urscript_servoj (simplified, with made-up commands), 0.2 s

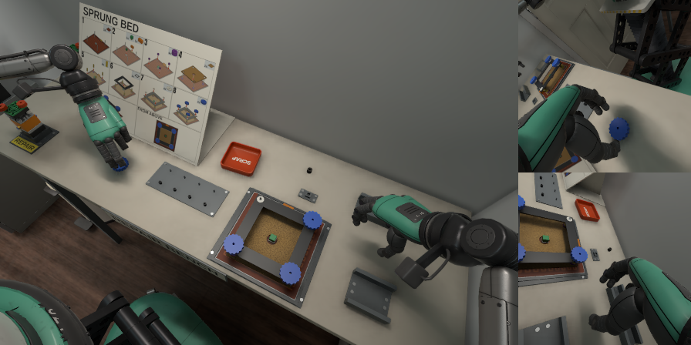R joints 86 59 -69 82 108 -73 -44, 561 -265 107, 0 0 -100, 44 90 0, 54, tips 15 12 124, 24 81 125, 6 81 125, -10 40 66, -21 40 60. L joints 94 88 -91 111 126 -83 -87, 354 319 53, 1 0 -100, 28 96 0, 54, tips 15 -12 124, 23 -81 125, 6 -81 125, -10 -40 65, -21 -39 60. Torso joints 251. Base. Camera 257 -211 603, 45 34 -83, 65 -76 4
right: servoj([1.4970, 1.0307, -1.2084, 1.4333, 1.8877, -1.2712, -0.7699])
right: rq_move(111)
right: set_thumb([0.015, 0.012, 0.124])
right: set_index([0.024, 0.081, 0.125])
right: set_middle([0.006, 0.081, 0.125])
right: set_ring([-0.010, 0.040, 0.066])
right: set_little([-0.021, 0.040, 0.060])
left: servoj([1.6414, 1.5429, -1.5826, 1.9306, 2.1929, -1.4556, -1.5211])
left: rq_move(112)
left: set_thumb([0.015, -0.012, 0.124])
left: set_index([0.023, -0.081, 0.125])
left: set_middle([0.006, -0.081, 0.125])
left: set_ring([-0.010, -0.040, 0.065])
left: set_little([-0.021, -0.039, 0.060])
set_torso([0.251])
set_base([0.000, 0.000, 0.0000])

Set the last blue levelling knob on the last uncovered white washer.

right: servoj([1.4971, 1.0316, -1.2084, 1.4348, 1.8877, -1.2711, -0.7694])
right: rq_move(110)
right: set_thumb([0.015, 0.011, 0.124])
right: set_little([-0.022, 0.040, 0.059])
left: servoj([1.6241, 1.5408, -1.5912, 1.9308, 2.1811, -1.4364, -1.5336])
left: rq_move(111)
left: set_thumb([0.015, -0.013, 0.124])
left: set_ring([-0.010, -0.041, 0.065])
left: set_little([-0.021, -0.039, 0.059])
